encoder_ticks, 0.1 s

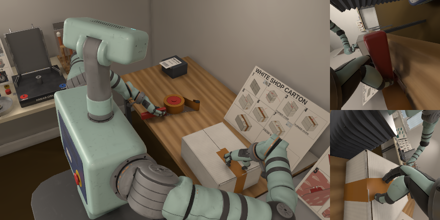R joints 64 50 -63 89 -89 78 64, 467 -104 127, 19 18 -96, -61 79 3, 40, tips 12 14 104, 17 66 105, 3 68 105. L joints 25 82 -67 86 9 42 -38, 437 412 29, 84 -8 -54, 10 100 0, 16, tips 14 -25 104, 20 -53 105, 4 -54 105. Torso joints 273. Base. Camera -122 -609 997, 38 67 -64, 87 -49 0
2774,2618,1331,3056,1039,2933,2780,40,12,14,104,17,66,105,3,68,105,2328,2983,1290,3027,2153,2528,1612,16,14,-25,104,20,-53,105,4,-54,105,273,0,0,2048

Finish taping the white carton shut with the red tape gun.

2770,2617,1329,3053,1038,2930,2776,65,13,-3,104,18,80,105,3,72,105,2351,3027,1274,3074,2169,2512,1619,1,18,-62,85,16,-30,94,4,-40,99,273,0,0,2048
